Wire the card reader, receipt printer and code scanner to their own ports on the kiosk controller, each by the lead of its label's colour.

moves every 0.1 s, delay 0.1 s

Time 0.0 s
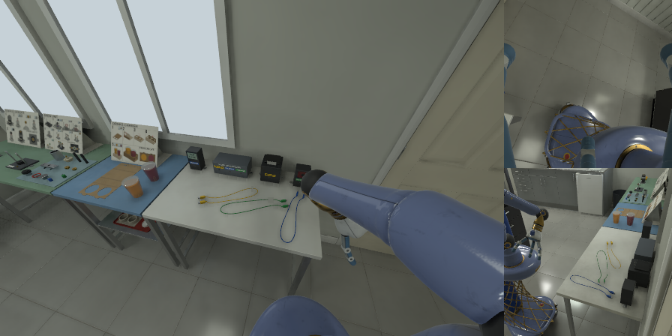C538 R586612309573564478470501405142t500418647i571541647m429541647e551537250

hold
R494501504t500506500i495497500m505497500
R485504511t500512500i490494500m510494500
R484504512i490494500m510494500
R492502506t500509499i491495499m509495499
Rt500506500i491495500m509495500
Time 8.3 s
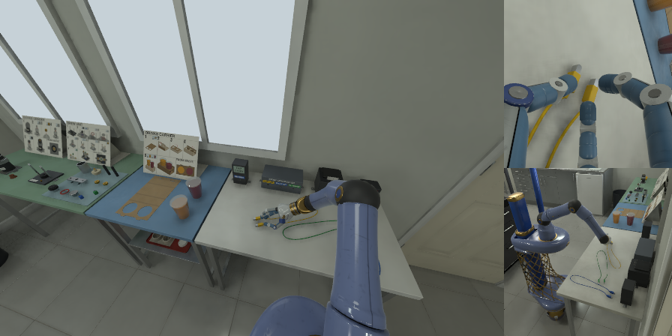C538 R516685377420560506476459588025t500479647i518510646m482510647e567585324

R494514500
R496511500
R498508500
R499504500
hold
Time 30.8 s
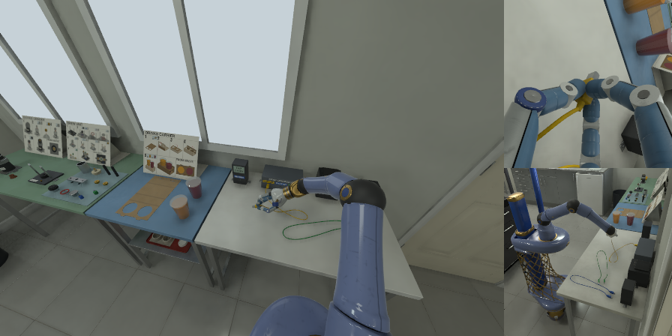C538 R510668388420560504474459587007t500489647i509501642m490510645e569581321

hold
hold
B500495500
B500485500
B499474500
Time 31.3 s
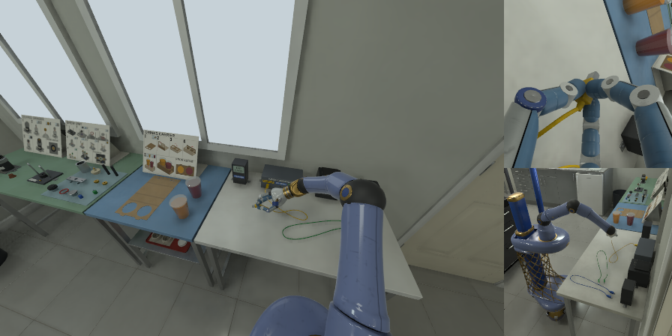C538 R510667388420560504474459587007t500489647i509501642m490510645e569581321

B499465500
B499457500
B499450500
B499447500
B499444500
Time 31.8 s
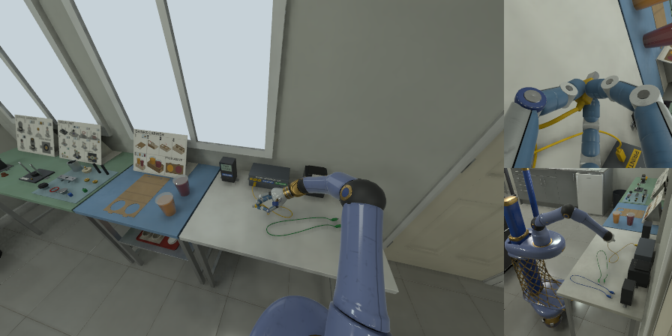C538 R510667388420559504474459587007t500489647i509501642m490510645e566581322

B499445500
B499448500
B499452500
B499460500
B499469500
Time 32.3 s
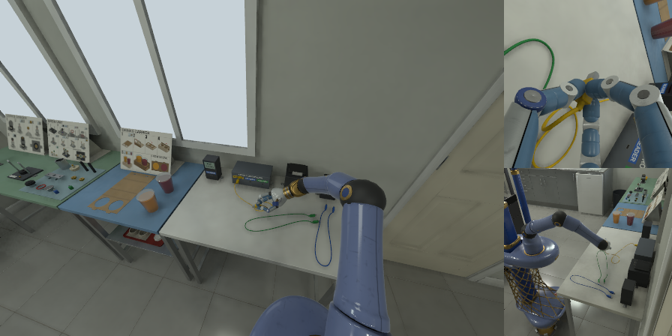C538 R509667388420559504474459587007t500489647i509501642m490510645e569581321

B500480500
B500490500
hold
hold
hold
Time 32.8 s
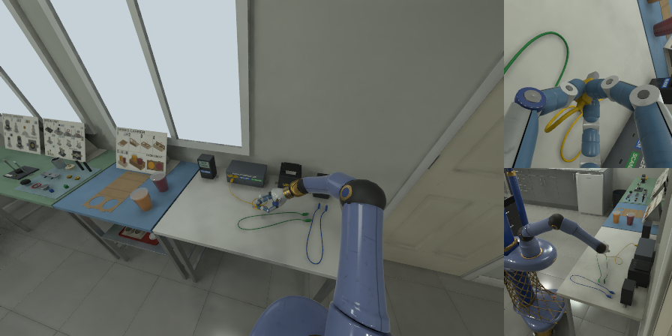C538 R510667388420559504474459587007t500489647i509501642m490510645e570581321

hold
R504500502496506501500
R508501504491513502500
R510501505489516502500
R510502505489516502500
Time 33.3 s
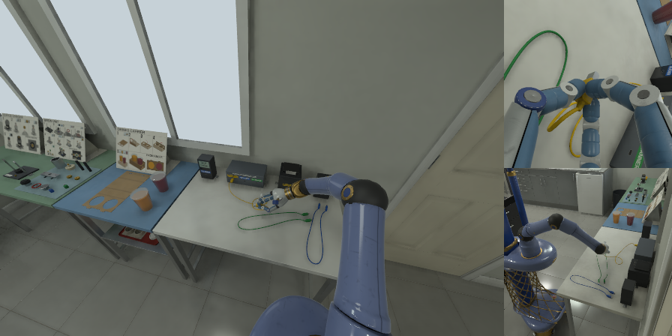C538 R512668389419558509486466593007t500489647i509501642m490510645e570581320

R509502505490515503500
R510502506490515504500
R510502505490515504500
R510502505490515504500
R510501506490515504500e508500497
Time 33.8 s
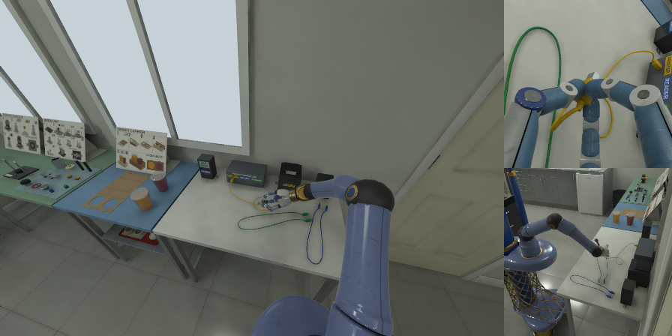C538 R517669392420556521515485598007t500489647i509501642m490510645e572579319

R510501506490515505500
R511502506490516506500
R510502505490515506500
R510502505490515506500
R510502506491515507500
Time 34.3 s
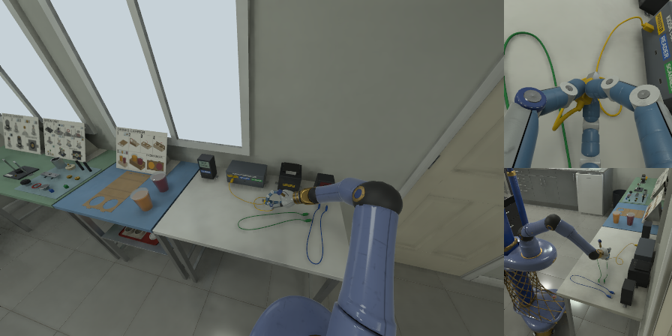C538 R522670396422553533542506590007t500489647i509501642m490510645e575579317

R510502506491515507500
R510502506491514507500
R510502506491514508500
R510503506492514508500
R510503506492514508500
